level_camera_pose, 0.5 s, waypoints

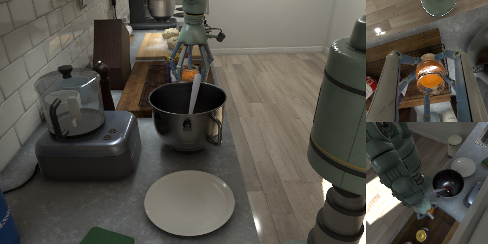R 16 402 976, -6 100 3, -93 -4 -36, 63, tips 0 -33 190, 41 -13 191, 26 36 191, -21 29 191, -28 -9 191. Camera 507, -1 50 87, 100 2 0
R504600494494600503407496464063t500500500i500500500m500500500r500500500l500500500

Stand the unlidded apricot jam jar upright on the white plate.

R504586494494600503407496464048t500545480i437522469m459444468r538448466l557520466
